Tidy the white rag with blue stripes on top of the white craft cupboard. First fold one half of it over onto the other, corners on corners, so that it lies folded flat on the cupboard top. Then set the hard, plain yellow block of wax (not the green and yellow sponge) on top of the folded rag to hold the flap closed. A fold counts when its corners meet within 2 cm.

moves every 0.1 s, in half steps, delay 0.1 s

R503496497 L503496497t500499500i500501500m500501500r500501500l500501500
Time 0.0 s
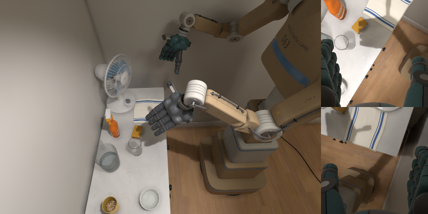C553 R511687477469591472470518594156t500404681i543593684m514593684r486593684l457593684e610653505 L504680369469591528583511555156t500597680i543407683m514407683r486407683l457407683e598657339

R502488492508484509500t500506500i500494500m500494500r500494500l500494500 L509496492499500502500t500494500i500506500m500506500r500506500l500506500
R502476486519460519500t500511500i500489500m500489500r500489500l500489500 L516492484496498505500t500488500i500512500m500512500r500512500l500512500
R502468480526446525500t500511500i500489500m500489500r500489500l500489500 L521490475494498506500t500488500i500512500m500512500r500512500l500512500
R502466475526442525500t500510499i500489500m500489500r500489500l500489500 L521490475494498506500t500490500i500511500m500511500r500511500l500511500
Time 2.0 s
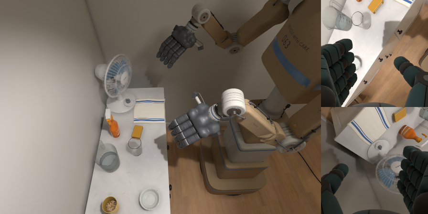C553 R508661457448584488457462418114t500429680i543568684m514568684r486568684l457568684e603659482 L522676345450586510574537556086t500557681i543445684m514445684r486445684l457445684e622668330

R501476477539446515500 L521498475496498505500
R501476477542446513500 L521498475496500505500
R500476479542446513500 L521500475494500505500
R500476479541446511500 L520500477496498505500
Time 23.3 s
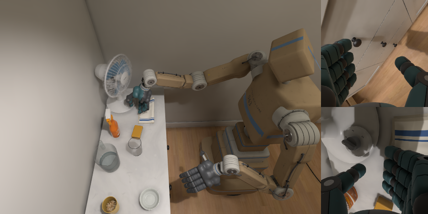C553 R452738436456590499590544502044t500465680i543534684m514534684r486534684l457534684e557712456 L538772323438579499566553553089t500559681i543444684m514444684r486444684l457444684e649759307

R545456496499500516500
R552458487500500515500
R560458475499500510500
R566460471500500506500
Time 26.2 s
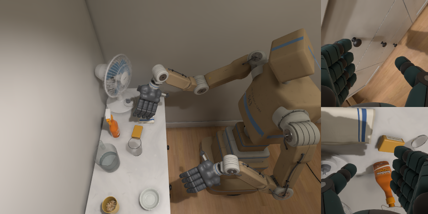C553 R463721411457587477502476403077t500447680i543550684m514550684r486550684l457550684e556709450 L538772323438579499566553553089t500559681i543444684m514444684r486444684l457444684e649759308

R495502477467554479500
R497506478467554479500
R497508478467554479500
R497510478467552477500
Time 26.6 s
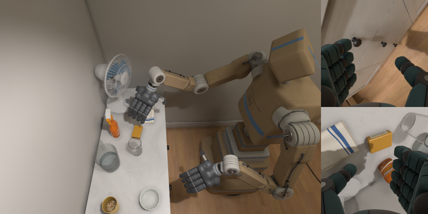C553 R461723405461588473459456420077t500447680i543550684m514550684r486550684l457550684e555706448 L538772323438579499566553553089t500559681i543444684m514444684r486444684l457444684e649759308

R495510475470552476500
R495514477470554476500
R495514475470554476500
R497516478470554476500
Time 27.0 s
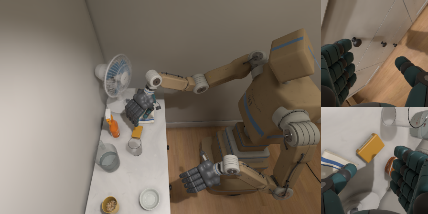C553 R459727399465588468424453455077t500447680i543550684m514550684r486550684l457550684e554703446 L538772323438579499566553553089t500559681i543444684m514444684r486444684l457444684e649759308

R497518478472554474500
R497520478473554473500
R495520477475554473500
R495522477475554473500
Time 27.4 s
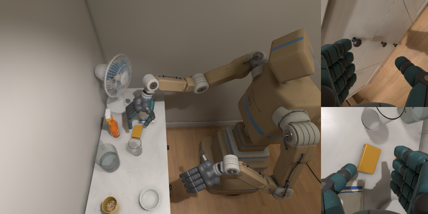C553 R458732394468588464406465499077t500447680i543550684m514550684r486550684l457550684e554700444 L538772323438579499566553553089t500559681i543444684m514444684r486444684l457444684e649759308

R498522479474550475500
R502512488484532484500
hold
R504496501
